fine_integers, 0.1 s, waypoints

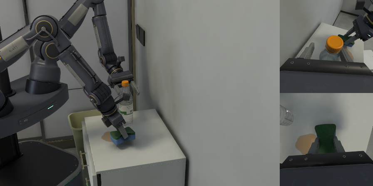R 493 149 535, 20 35 -91, 87 -49 0, 40. L 428 313 634, 78 -38 -50, -44 -90 0, 72. Camera 1215 -892 1291, -47 78 -41, 86 52 -1
49302,14883,53497,-24871,-14628,-5271,4048,42810,31267,63353,24721,-5714,14321,7174

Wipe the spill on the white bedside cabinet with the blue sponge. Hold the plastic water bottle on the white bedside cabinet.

49376,14848,53450,-24863,-14637,-5267,3803,42119,30267,63171,24715,-5716,14313,7165
